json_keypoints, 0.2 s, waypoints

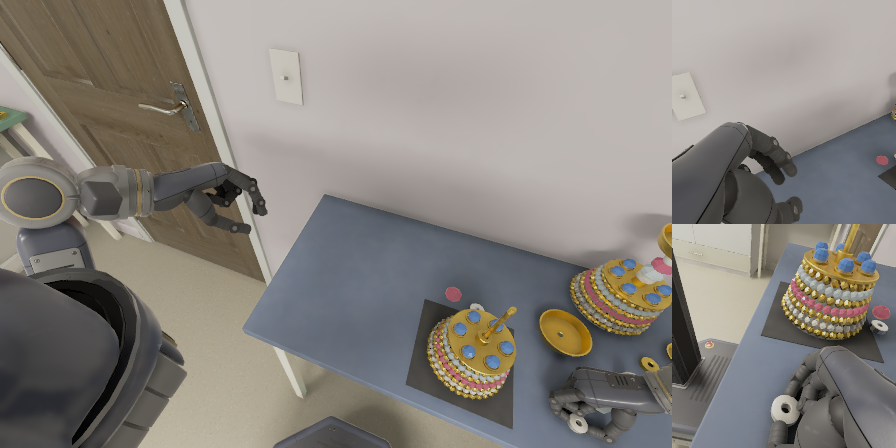R 318 -338 -4, -42 7 -90, 18 98 0, 14, tips 18 25 106, 18 65 107, 6 44 73, -10 40 65, -21 39 59. L 342 262 283, 17 -54 -82, -94 17 -30, 19, tips 15 -30 124, 24 -64 125, 6 -64 125, -10 -40 66, -21 -40 59. Base. Camera 104 28 627, 60 23 -76, 36 -93 0
{"right": {"points": [368.4, -347.3, 104.6, 314.9, -355.0, -3.9, 320.9, -321.8, -4.0], "thumb": [17.7, 25.3, 105.9], "index": [17.6, 64.7, 107.3], "middle": [6.5, 43.6, 73.2], "ring": [-9.8, 39.9, 65.4], "little": [-21.0, 38.9, 58.6]}, "left": {"points": [321.0, 326.9, 381.4, 323.0, 265.2, 276.7, 360.0, 258.7, 288.6], "thumb": [15.1, -29.6, 123.9], "index": [24.2, -63.8, 125.3], "middle": [5.9, -64.2, 125.0], "ring": [-9.7, -40.3, 65.8], "little": [-20.9, -39.5, 59.1]}, "base": [0.0, 0.0, 0.000]}

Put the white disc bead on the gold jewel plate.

{"right": {"points": [368.3, -347.9, 105.1, 316.0, -348.8, -3.4, 319.6, -329.1, -3.5], "thumb": [17.8, 31.2, 104.3], "index": [18.7, 58.7, 104.5], "middle": [6.5, 43.6, 70.2], "ring": [-9.8, 39.9, 62.4], "little": [-20.0, 38.9, 55.6]}, "left": {"points": [321.2, 326.7, 381.4, 323.3, 264.9, 276.6, 360.3, 258.4, 288.7], "index": [24.2, -64.2, 125.4], "ring": [-9.7, -40.3, 65.9], "little": [-21.5, -39.5, 58.5]}, "base": [0.1, 0.0, 0.000]}
